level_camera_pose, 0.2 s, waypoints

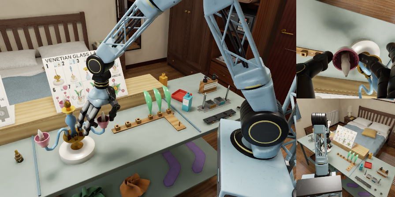R -195 598 755, -6 100 -1, -77 -6 -64, 55, tips 0 -40 175, 30 97 175, 0 38 178, -30 97 175. Base. Camera 1651, 1 54 84, 100 -1 0
R451650439494600499423494436055t500500500i500500500m500500500r500500500 B500500500

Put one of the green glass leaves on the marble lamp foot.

R451647439494600499423494436068t500493500i500517490m500507500r500520488
